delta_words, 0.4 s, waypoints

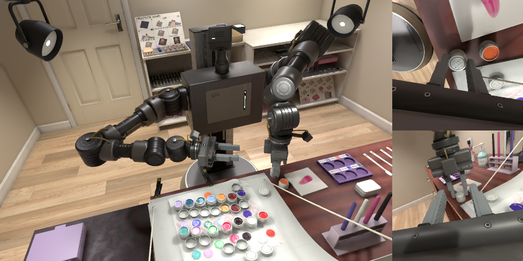R 91 526 617, 98 0 -20, -20 2 -98, 41. L 227 597 601, 0 100 0, -24 0 -97, 30. Base. Camera 623, -5 57 82, 100 8 0

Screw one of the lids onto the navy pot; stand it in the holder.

R right 0 tipaway 0 L left 1 up 18 near 2 ccw 33 close 29 B500500500
